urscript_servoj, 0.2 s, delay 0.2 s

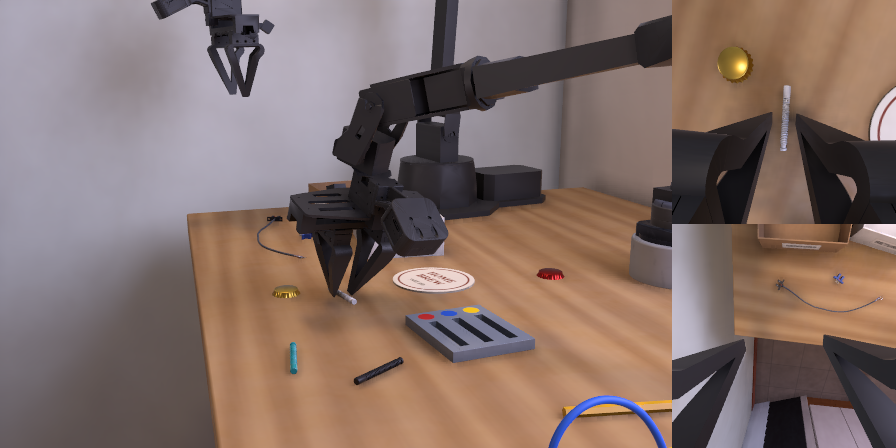R joints 0 -4 97 -1 87 -4, 395 -471 212, -1 -1 -100, -7 100 -1, 66. L joints 60 52 49 3 61 157, 372 -78 15, 12 -29 -95, -99 -15 -8, 20. Camera 620 605 250, -32 -92 -22, -94 34 -2
servoj([0.0071, -0.0748, 1.6990, -0.0148, 1.5255, -0.0635]) # right
rq_move(0) # right
servoj([1.0405, 0.9093, 0.8529, 0.0476, 1.0647, 2.7315]) # left
rq_move(178) # left

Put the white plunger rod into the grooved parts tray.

servoj([1.0405, 0.9093, 0.8542, 0.0474, 1.0632, 2.7316]) # left
rq_move(188) # left
